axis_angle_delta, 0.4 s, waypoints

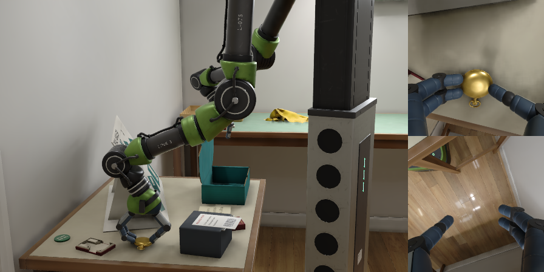R 506 -425 130, 0 0 -100, 100 0 0, 74, tips 0 -46 145, 12 45 147, -12 45 147. L 318 338 7, 8 4 -100, -88 -47 -9, 36, tips 0 26 128, 12 -27 130, -12 -26 130. Base. Camera -462 1310 583, 50 -84 -23, -86 -51 -2

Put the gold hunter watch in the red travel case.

right position: 0.0 0.0 0.0; gripper: 7.4; thumb: 0.0 0.0 0.0; index: 0.0 0.0 0.0; middle: 0.0 0.0 0.0
left position: 0.1 0.1 3.6; rotation: 0.02 0.02 -1.00 1.5; gripper: 2.1; thumb: 0.0 -1.1 -0.5; index: 0.0 1.1 -0.5; middle: 0.0 1.1 -0.5
base: 0.0 0.0 0.0
